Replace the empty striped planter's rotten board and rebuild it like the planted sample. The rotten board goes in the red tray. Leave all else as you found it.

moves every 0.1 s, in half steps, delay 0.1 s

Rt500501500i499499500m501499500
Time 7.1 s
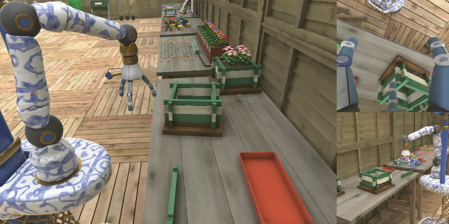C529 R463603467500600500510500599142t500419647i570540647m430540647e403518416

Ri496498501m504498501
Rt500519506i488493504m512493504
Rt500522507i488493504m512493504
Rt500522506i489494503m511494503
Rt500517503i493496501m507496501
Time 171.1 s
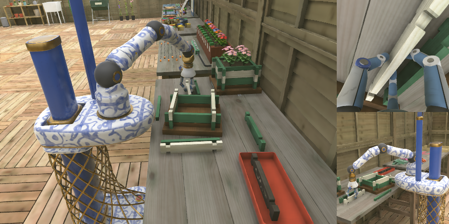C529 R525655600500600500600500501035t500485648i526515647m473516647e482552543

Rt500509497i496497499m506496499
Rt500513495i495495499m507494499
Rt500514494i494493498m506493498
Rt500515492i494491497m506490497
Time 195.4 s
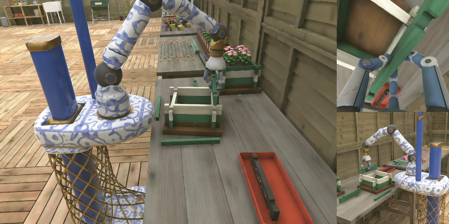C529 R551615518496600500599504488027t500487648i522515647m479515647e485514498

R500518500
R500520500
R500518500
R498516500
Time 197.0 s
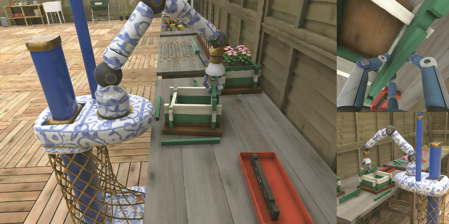C529 R551619518496600500599504488030t500487647i520514646m472515647e486515499

R500476494
R500492492
R500500494500502500500
hold
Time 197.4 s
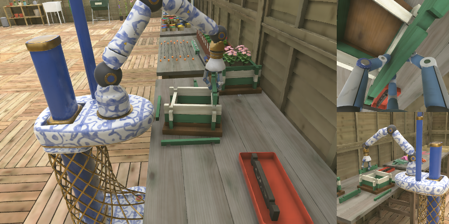C529 R551616517496600500599504488030t500487647i520514646m472515647e485514498

hold
hold
R500506502500500498500
R500512504500500494500
R498518504
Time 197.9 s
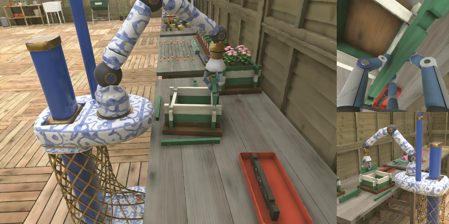C529 R551617517497600500599503487030t500487647i520514646m472515647e485514498

R500520502
R500520500
R500518500
R498516500
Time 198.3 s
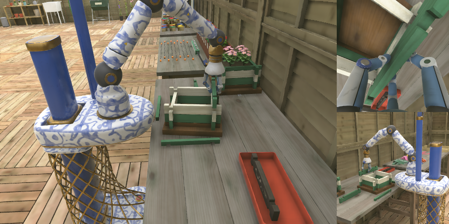C529 R551621517499600500599501487030t500487647i520514646m472515647e486515499

R500516500
R500516500
R500514500
R500508500
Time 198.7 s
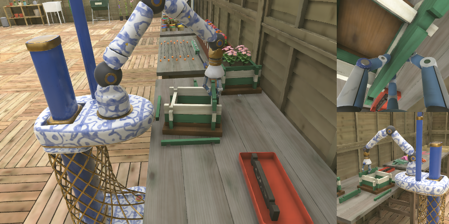C529 R551625517499600500599501487030t500487647i520514646m472515647e488516499

hold
hold
hold
Rt500495499i505503500m493504500
Ri504503499
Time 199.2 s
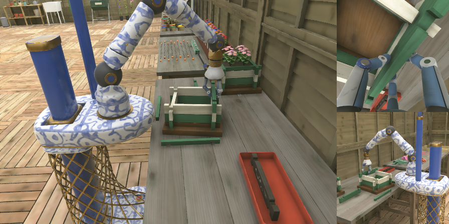C529 R551626517499600500599501487030t500487647i520514646m472515647e488517499

Rt500495499i504502499
Rt500495498i505503499m493504500
Rt500493500i508503501m493504500
Rt500491501i509503502m495504500
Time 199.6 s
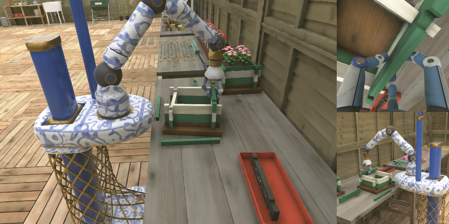C529 R551626517499600500599501487047t500479645i526518645m463520647e488517499

Rt500492501i509503501
Rt500495501i508503501m500501500
Ri507503500
hold
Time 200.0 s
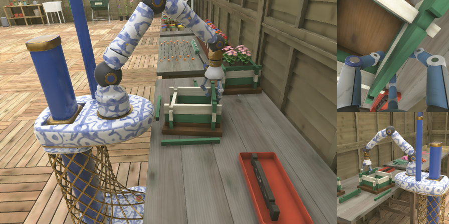C529 R551626517499600500599501487061t500471647i536521647m461522647e488517499

hold
hold
R500482498
R500460500
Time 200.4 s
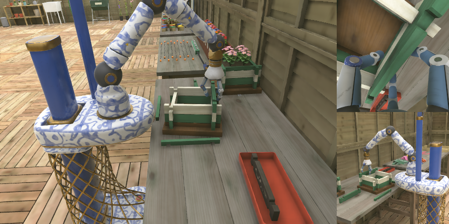C529 R551623517499600500599501487063t500471647i539522647m461522647e487516499

R498438506
R496430518500498500500
R495436540
R493450562500498500500
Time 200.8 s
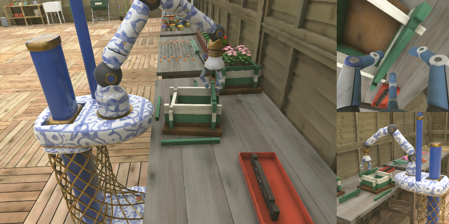C529 R550611521499600501599501488063t500471647i539522647m461522647e482512499

R490474586498496500500
R486494604500494500500
R484512612500494500500
R482524612500494500500
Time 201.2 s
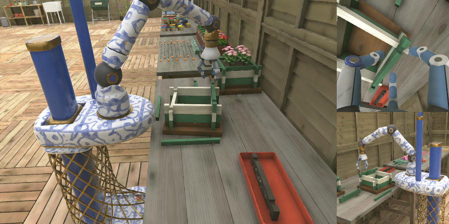C529 R548609541499600500600501491063t500471647i539522647m461522647e482515507

R484534608500494500500
R484540608502494500500
R484546606502494498500
R484550604502494498500
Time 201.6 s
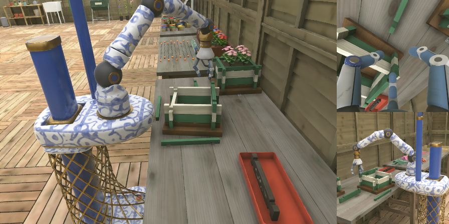C529 R544617564499600499600501495063t500471647i539522647m461522647e485524519

R486554602502494498500
R488558600
R486564596502496500500
R486566590502494500500
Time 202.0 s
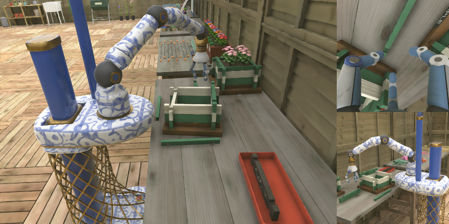C529 R541631587499600499600501499063t500471647i539522647m461522647e487539531

R489566578
R491560564500496498500
R495552542
R498540524
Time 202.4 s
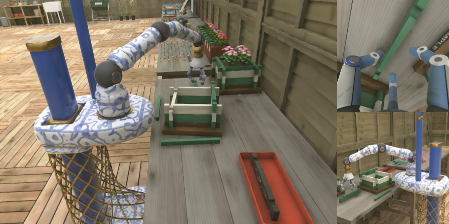C529 R539642599500600499600500502063t500471647i539522647m461522647e488556540

R500522508
R500506502
hold
hold
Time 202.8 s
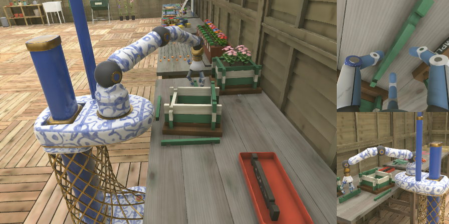C529 R539644600500600499600500502063t500471647i539522647m461522647e489558541

hold
hold
R500512500502500500500
R500526500
R500536500
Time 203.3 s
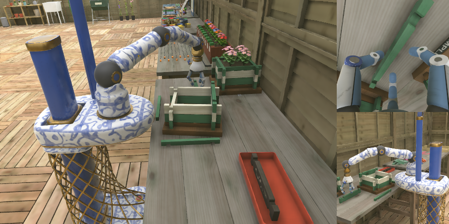C529 R539648600500600500600500502063t500471647i539522647m461522647e489559541

R498538500
R494534500
R494526498
R496514498
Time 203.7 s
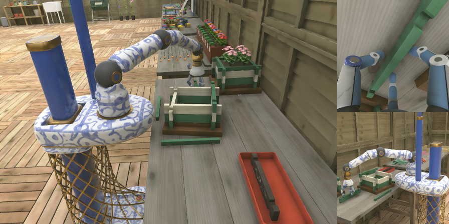C529 R538654600500600500600500502063t500471647i539522647m461522647e489563542

hold
hold
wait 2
Rt500505501i494496500m507496500
Rt500505501
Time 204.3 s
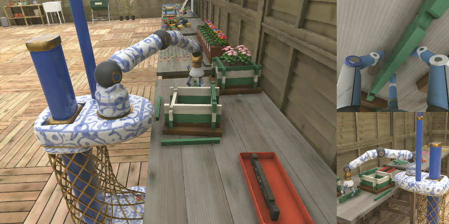C529 R538654600500600500600500502061t500472647i538522647m462522647e489562542

Rt500505501i494496500m507496500
R500500500t500505501i494496500m507496500
Rt500506501i494497500m506496500
Rt500507500i494497500m506496500
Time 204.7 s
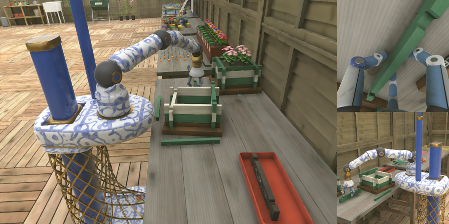C529 R538655600500600500600500502042t500480649i530517647m471516647e489563542

Rt500508499i494497500m507496500
Rt500509498i494497499
Rt500508498m504498499
Rt500510497i495496499m504497498
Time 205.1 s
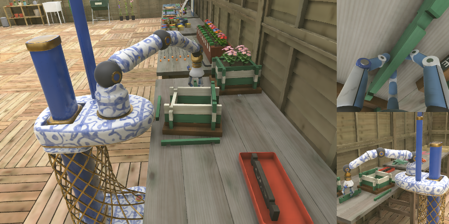C529 R538655600500600500600500502032t500486648i525516647m476515647e489563542

Rt500511496i495494499m505495497
Rt500512495i496493499m505493497
R500496500t500514494i496491499m504491498
R500480500t500515492i497489498m503489498
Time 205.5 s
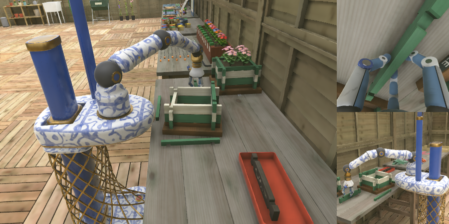C529 R538654600500600500600500502029t500488648i523516647m478515646e489563542

R500460500t500516491i496489497
R498436496
R496418492
R494400486
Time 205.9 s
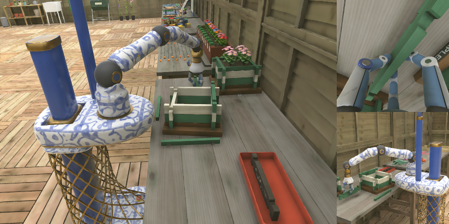C529 R538643599500600500600500502028t500488648i523515647m478515647e488554540

R490392478
R485390468500502500500
R479394456
R473402445500504500500
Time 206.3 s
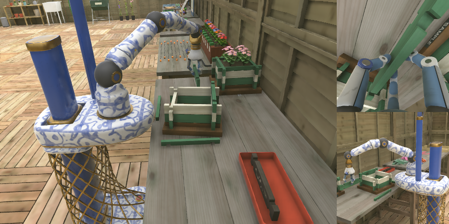C529 R535621593501600501600499501028t500488648i523515647m478515647e483536534

R469412433498504502500
R464426421498506502500
R460440411498506502500
R454456403498506500500
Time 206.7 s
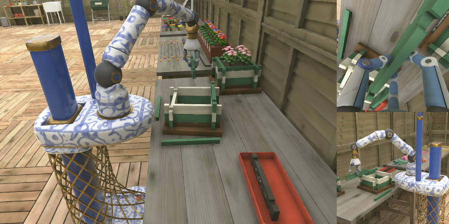C529 R527605577500600501600500497028t500488648i523515647m478515647e474518521

R450470399498506500500
R450484397498506502500
R452494395498506502500
R452506395498506502500
